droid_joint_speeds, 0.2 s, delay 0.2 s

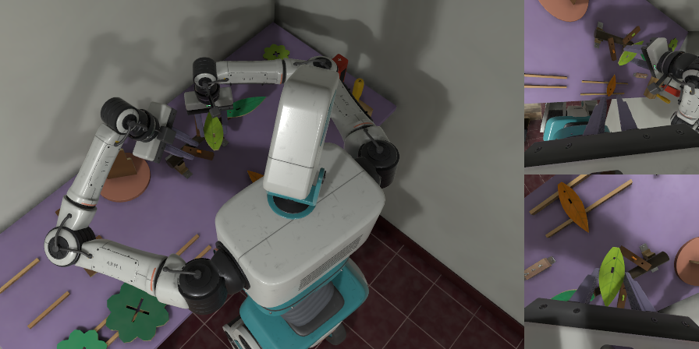R joints 83 19 -82 78 -97 95 86, 515 -83 116, -3 -1 -100, 47 88 -2, 58. L joints 81 36 -50 108 -71 98 -74, 385 61 312, -10 -50 -86, 52 -76 39, 24. Torso joints 386. Base. Camera -269 353 1422, 38 -31 -87, -60 -80 2

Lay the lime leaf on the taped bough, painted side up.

[0.04, -0.37, -0.03, -0.96, -0.05, -0.11, -0.58, 0.58, 0.01, 0.00, 0.00, 0.01, 0.00, 0.00, 0.02, 0.81, 0.000, 0.000, 0.000, 0.00]
